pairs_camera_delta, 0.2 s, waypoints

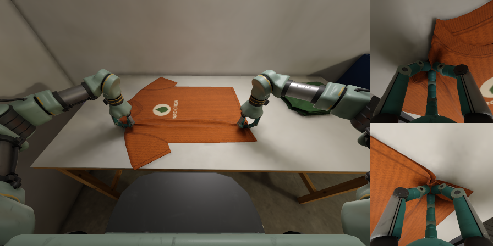R 297 13 639, 0 67 74, -1 74 -67, 3, tips 0 -11 144, 7 3 143, -9 4 143. L -288 10 641, 0 67 74, 1 -74 67, 3, tips 0 11 144, 8 -4 143, -8 -3 143. Base. Head 0 48. Camera 1299, 0 -67 -75

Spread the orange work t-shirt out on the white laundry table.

R: position x=+1 y=-14 z=-9 rotation rx=-0.2 ry=+0.0 rz=+0.0 grip=+4 thumb thumb_x=+0 thumb_y=+16 thumb_z=-9 index index_x=-21 index_y=-11 index_z=-15 middle middle_x=+22 middle_y=-11 middle_z=-16 | L: position x=-1 y=-14 z=-10 rotation rx=+0.4 ry=+0.5 rz=+0.6 grip=+5 thumb thumb_x=+0 thumb_y=-17 thumb_z=-10 index index_x=-22 index_y=+12 index_z=-16 middle middle_x=+21 middle_y=+10 middle_z=-14 | base forward=+0 left=+0 turn_left=+0.0 | head pan=-0.1 tilt=+0.0
